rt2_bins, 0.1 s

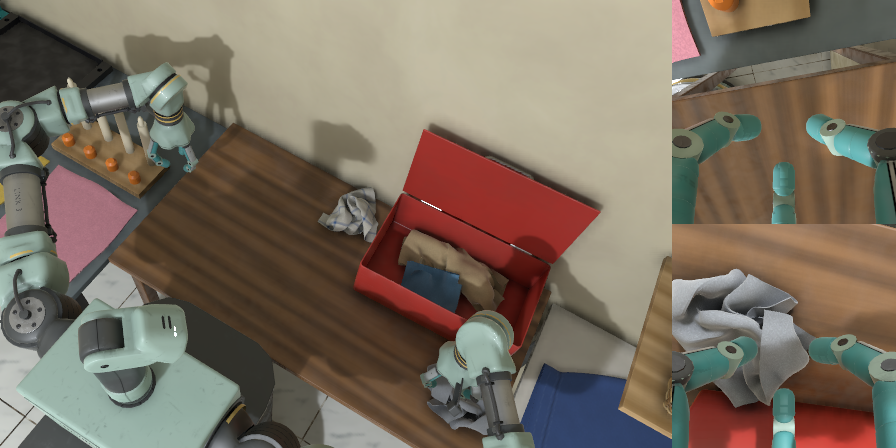R 378 -431 95, 0 0 -100, 31 95 0, 45, tips 0 -31 146, 26 15 146, -26 15 146. L 517 328 106, 0 0 -100, 94 33 0, 40, tips 0 28 147, 24 -14 146, -24 -14 147. Base. Camera -84 -304 1232, 49 18 -85, 49 -87 10

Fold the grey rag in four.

0 130 127 124 128 128 140 169 128 128 128 128 128 128 128 128 128 128 128 128 128 128 128 183 128 128 128 128 128 128 128 128 128 128 128 128
